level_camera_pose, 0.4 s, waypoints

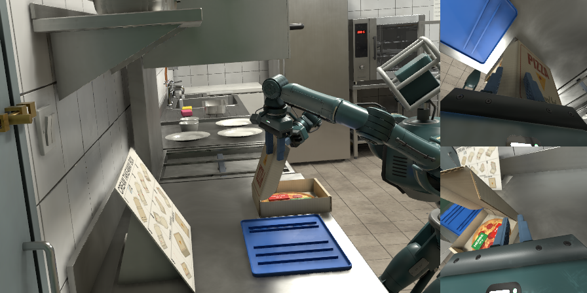R 164 421 1833, -73 40 -55, -57 7 82, 18. L 140 372 1567, -4 98 19, -48 -18 86, 45. Base. Camera 575, -1 21 98, 100 7 0
R541605708427540445443507582018 L535593642496598519452482586045 B500500500

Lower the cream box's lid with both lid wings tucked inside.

R538601706450552431449546572018 L535593643495598520449480584045
